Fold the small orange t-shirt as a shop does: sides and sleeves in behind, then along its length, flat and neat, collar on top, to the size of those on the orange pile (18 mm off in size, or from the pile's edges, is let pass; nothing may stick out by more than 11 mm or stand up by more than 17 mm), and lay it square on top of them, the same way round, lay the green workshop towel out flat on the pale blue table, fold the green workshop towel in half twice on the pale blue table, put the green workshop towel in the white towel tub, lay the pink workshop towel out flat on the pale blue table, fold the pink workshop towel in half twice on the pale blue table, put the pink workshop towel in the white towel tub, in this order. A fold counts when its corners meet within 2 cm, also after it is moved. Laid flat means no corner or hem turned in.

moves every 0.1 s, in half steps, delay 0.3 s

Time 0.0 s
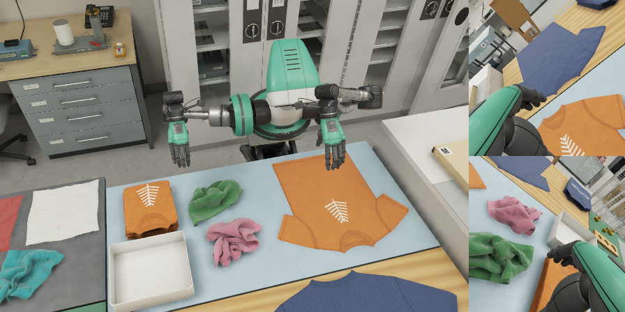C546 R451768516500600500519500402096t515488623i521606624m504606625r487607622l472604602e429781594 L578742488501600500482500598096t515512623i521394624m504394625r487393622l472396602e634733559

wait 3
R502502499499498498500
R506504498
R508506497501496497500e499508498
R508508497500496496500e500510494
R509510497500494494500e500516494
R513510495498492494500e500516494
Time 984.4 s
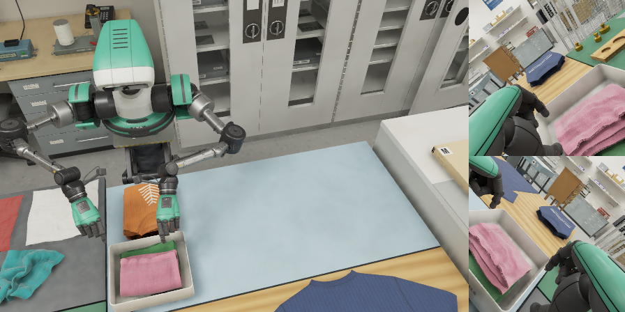C546 R388777430514597479554475420035t515512624i515581625m506543574r490540566l479539560e299735509 L439781434497594467491533594027t515482625i515424626m506456574r490460566l478461560e497763533

hold
hold
L502502495
L503504490498500501500
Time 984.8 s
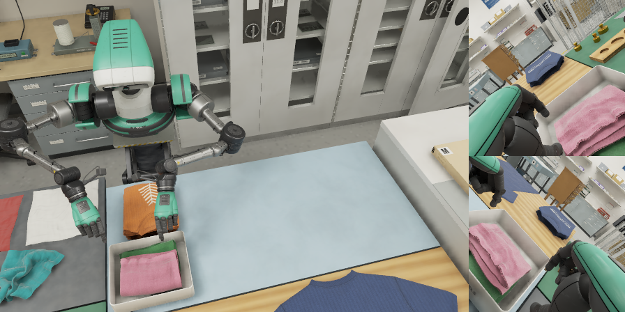C546 R388777430514597479554475420035t515512624i515581625m506543574r490540566l479539560e299735509 L438780435497595468492532594027t515482625i515424626m506456574r490460566l478461560e497763532

L505508483496500501500
L505512479496500500500
L506514475496500500500
L506516475496500500500
L506518476494500500500
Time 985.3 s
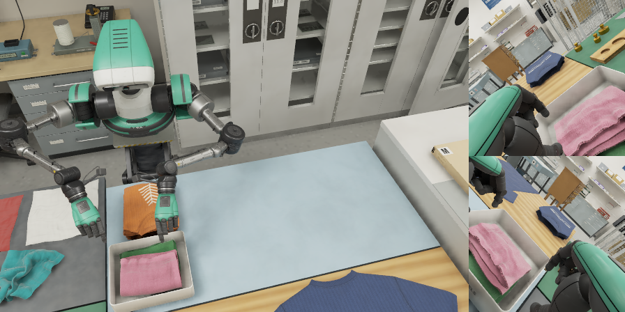C546 R388777430514597479554475420035t515512624i515581625m506543574r490540566l479539560e299735509 L438781432497594466491533594027t515482625i515424626m506456574r490460566l478461560e496764532

L505520479494500500500
L504520482493500498500
L503520484494500500500
L503522486494500500500
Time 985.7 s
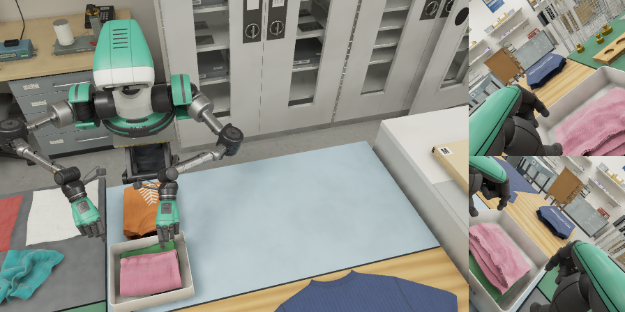C546 R388777430514597479554475420035t515512624i515581625m506543574r490540566l479539560e299735509 L439785427497593463492536593027t515482625i515424626m506456574r490460566l478461560e495766531

L502522489494500500500
L502522493
L500524496496500500500
L501524497496500500500
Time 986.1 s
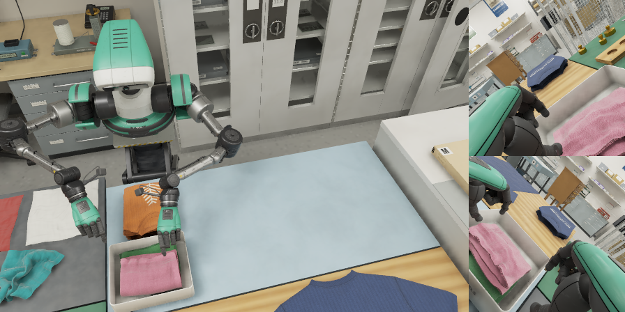C546 R388777430514597479554475420035t515512624i515581625m506543574r490540566l479539560e299735509 L440789424497591460492540591027t515482625i515424626m506456574r490460566l478461560e494768531

L500524500e502506506
L501526502
L501528502
L501532502
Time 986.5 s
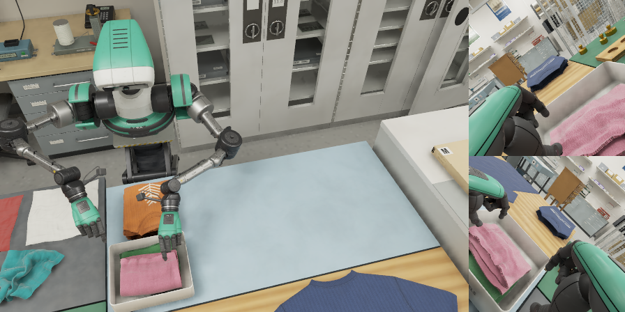C546 R388777430514597479554475420035t515512624i515581625m506543574r490540566l479539560e299735509 L440794423497590457492543590027t515482625i515424626m506456574r490460566l478461560e494771532

L500530500
L500528500
L501526504
L504516511
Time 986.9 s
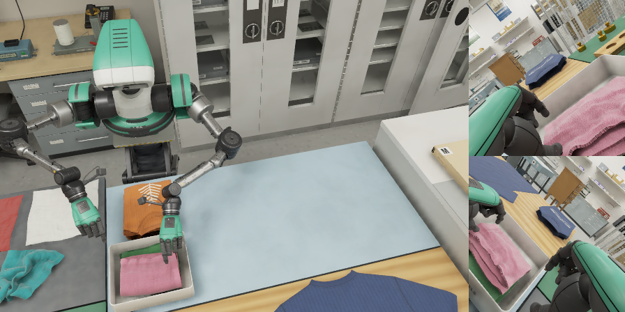C546 R388777430514597479554475420035t515512624i515581625m506543574r490540566l479539560e299735509 L441799423498590457492543590027t515482625i515424626m506456574r490460566l478461560e494773533

L509508518
L512500521t500501500
L512498521
L507488514
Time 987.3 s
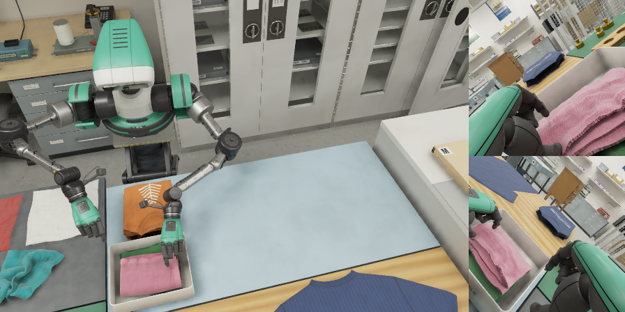C546 R388777430514597479554475420035t515512624i515581625m506543574r490540566l479539560e299735509 L441804424497590457492543590026t515482625i515424626m506456574r490460566l478461560e495775535

L505478507t500502500
L499470503
L499470503502500499500e504480494
L499470503504500500500t500499500
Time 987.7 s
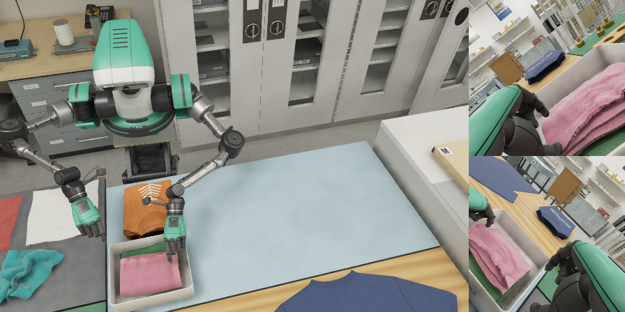C546 R388777430514597479554475420035t515512624i515581625m506543574r490540566l479539560e299735509 L443803427497590457492543590027t515482625i515424626m506456574r490460566l478461560e497774537

L499470503t500499500
L498472505504500500500
L496472506504500500500
L494472507504500500500
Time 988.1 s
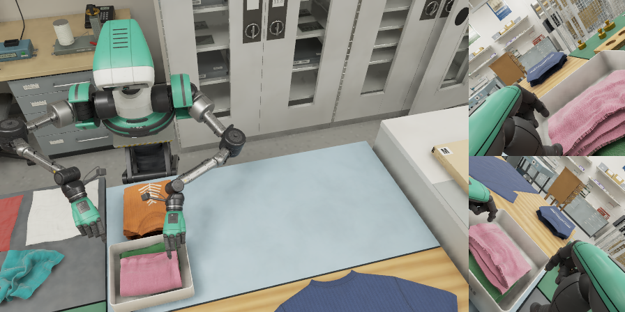C546 R388777430514597479554475420035t515512624i515581625m506543574r490540566l479539560e299735509 L443797428497591458492542591028t515483625i515424626m506456574r490460566l478461560e498771536

L495472508504500500500
L495472508504500500500
L495472508504500500500
L492474512504500500500
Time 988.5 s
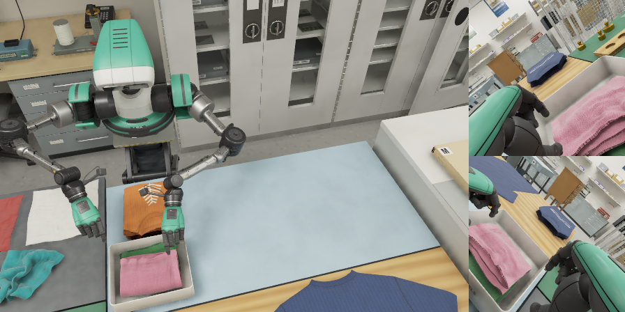C546 R388777430514597479554475420035t515512624i515581625m506543574r490540566l479539560e299735509 L442792429497592461492539592027t515482625i515424626m506456574r490460566l478461560e498769535

L492474512504500500500
L492474512504500500500
L492474512504500500500
L490476512504500500500
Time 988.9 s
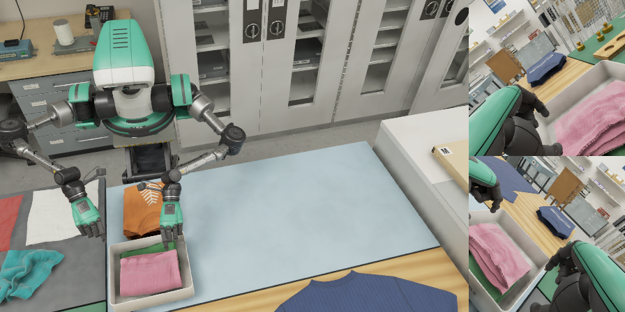C546 R388777430514597479554475420035t515512624i515581625m506543574r490540566l479539560e299735509 L441787431497593464491536593027t515482625i515424626m506456574r490460566l478461560e498766534

L490478512
L493484509502500499500
L494488507502500499500
hold
